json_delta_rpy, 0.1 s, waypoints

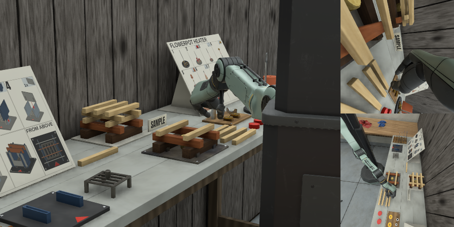R 733 398 68, 68 -18 -71, 25 97 0, 13, tips 19 34 149, 20 79 150, 8 53 90, -13 48 80. Base. Camera -994 29 488, 93 28 -23, 29 -96 0

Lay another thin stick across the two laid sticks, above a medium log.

{"arm": {"position": {"x": -0.2, "y": 0.1, "z": -0.2}, "thumb": {"thumb_x": 0.9, "thumb_y": -0.9, "thumb_z": 0.0}, "index": {"index_x": -0.1, "index_y": -0.2, "index_z": -0.1}, "middle": {"middle_x": 0.0, "middle_y": 0.1, "middle_z": 0.0}, "ring": {"ring_x": 0.0, "ring_y": -0.1, "ring_z": -0.6}}, "base": {"forward": -0.1, "left": 0.0, "turn_left": 0.0}}
